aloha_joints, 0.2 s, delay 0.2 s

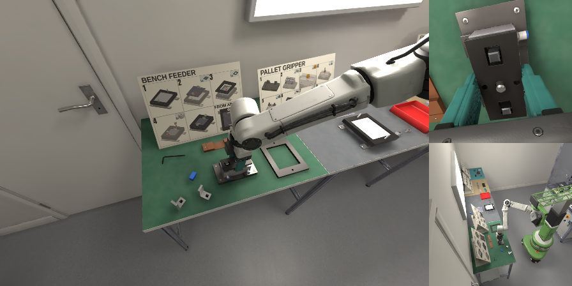R joints 48 95 -124 117 79 -57 -15, 789 -29 66, 0 0 -100, -100 9 0, 50. Torso joints 517. Base. Head -22 50. Camera 513 167 574, 59 -23 -77, -37 -93 0
[0.834, 1.667, -2.160, 2.037, 1.380, -1.001, -0.256, 0.53, 0.517, 0.000, 0.000, 0.000, -0.377, 0.881]

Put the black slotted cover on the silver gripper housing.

[0.831, 1.658, -2.166, 2.031, 1.372, -1.000, -0.254, 0.42, 0.517, 0.000, 0.000, 0.000, -0.379, 0.879]
